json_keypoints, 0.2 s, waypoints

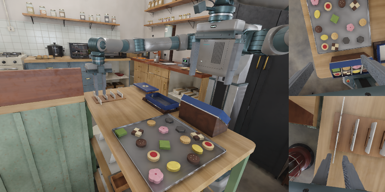R 794 -174 69, 0 0 -100, -100 -6 0, 30. L 525 294 250, 0 0 -100, 4 -100 0, 128. Base. Camera 950 603 345, -47 -81 -35, -87 48 5
{"right": {"points": [793.6, -174.0, 189.0, 818.5, -172.7, 69.0, 769.0, -175.9, 69.0]}, "left": {"points": [524.5, 293.8, 369.9, 527.5, 220.3, 249.6, 522.0, 368.2, 250.2]}, "base": [0.0, 0.0, 0.000]}

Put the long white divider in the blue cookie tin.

{"right": {"points": [797.5, -174.9, 187.0, 822.2, -173.9, 67.0, 772.7, -176.6, 67.0]}, "left": {"points": [524.4, 294.0, 370.0, 527.3, 220.5, 249.7, 521.8, 368.4, 250.3]}, "base": [0.0, 0.1, 0.000]}
